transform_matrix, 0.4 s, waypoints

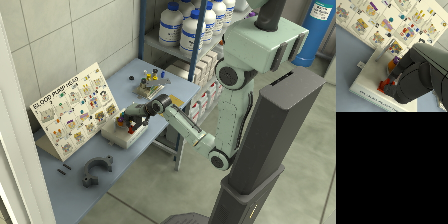R 489 102 96, 7 2 -100, 96 25 7, 0, tips 20 45 148, 22 70 150, 8 54 76, -13 52 67. Base. Camera -391 809 1257, 50 -54 -68, -66 -74 10
matrix: -0.254 0.965 0.071 0.489 0.967 0.253 0.020 0.102 0.002 0.074 -0.997 0.096; gripper: 0.000; thumb: 0.020 0.045 0.148; index: 0.022 0.070 0.150; middle: 0.008 0.054 0.076; ring: -0.013 0.052 0.067
base: 0.000 0.000 0.000

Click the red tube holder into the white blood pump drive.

matrix: -0.261 0.964 0.056 0.488 0.965 0.261 0.007 0.103 -0.008 0.056 -0.998 0.099; thumb: 0.020 0.044 0.148; middle: 0.008 0.055 0.075
base: 0.000 0.000 0.001
